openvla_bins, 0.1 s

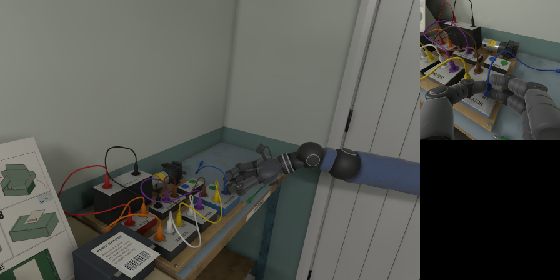R 51 138 877, -90 36 26, 14 -32 94, 2, tips 0 -16 160, 15 7 161, -15 8 158. Base. Camera 1304, 8 -94 -33

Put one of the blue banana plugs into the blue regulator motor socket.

128 128 128 126 132 117 0 128 128 128 128 128 128 128 128 128 128 128 128
